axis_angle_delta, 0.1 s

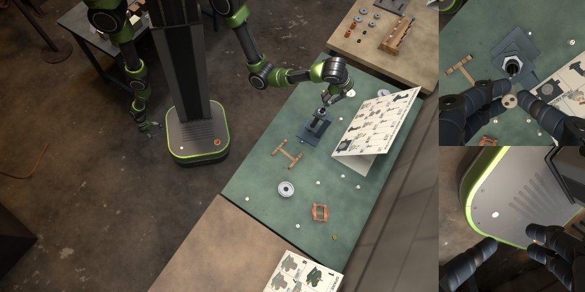R 100 -253 465, -4 54 -84, -72 57 40, 29, tips 0 -24 145, 12 23 147, -12 23 146. L 404 618 1051, 0 0 -100, 2 100 0, 6, tips 0 13 145, 12 -9 147, -12 -11 147. Base. Camera 959 50 2042, -40 5 -92, 16 99 -2

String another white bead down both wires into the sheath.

right gripper: 2.9; index: 0.0 0.0 0.0; middle: 0.0 0.0 0.0
left position: -0.3 0.1 -0.5; rotation: -0.19 -0.98 0.00 0.4; gripper: 0.0; thumb: 0.0 -0.5 -0.2; index: 0.0 0.4 -0.1; middle: 0.0 0.4 -0.1
base: 0.0 0.0 0.0
